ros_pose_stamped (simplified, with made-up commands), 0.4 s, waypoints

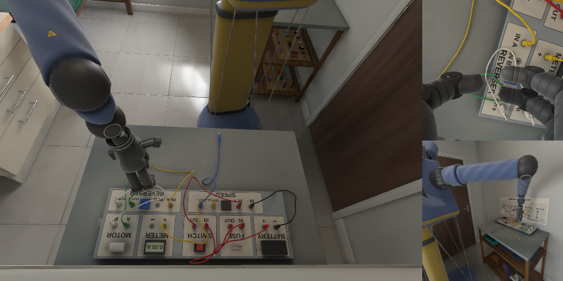R 680 -578 156, 7 14 -99, 100 1 7, 20, tips 0 -23 158, 15 20 160, -15 20 160. Base. Camera 961 -482 793, -49 17 -86, 21 97 8
pose: {position: {x: 0.6801, y: -0.5782, z: 0.1562}, orientation: {x: -0.701, y: -0.709, z: -0.074, w: 0.022}}
gripper: {position: 0.0204}
thumb: {thumb_x: 0.0000, thumb_y: -0.0232, thumb_z: 0.1580}
index: {index_x: 0.0152, index_y: 0.0198, index_z: 0.1595}
middle: {middle_x: -0.0152, middle_y: 0.0196, middle_z: 0.1596}
base: {forward: 0.0000, left: 0.0000, turn_left: 0.000}

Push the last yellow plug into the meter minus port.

pose: {position: {x: 0.6637, y: -0.5843, z: 0.1577}, orientation: {x: -0.500, y: -0.865, z: -0.048, w: 0.008}}
thumb: {thumb_x: 0.0000, thumb_y: -0.0222, thumb_z: 0.1590}
index: {index_x: 0.0152, index_y: 0.0208, index_z: 0.1605}
middle: {middle_x: -0.0152, middle_y: 0.0206, middle_z: 0.1606}
base: {forward: 0.0001, left: 0.0000, turn_left: 0.001}
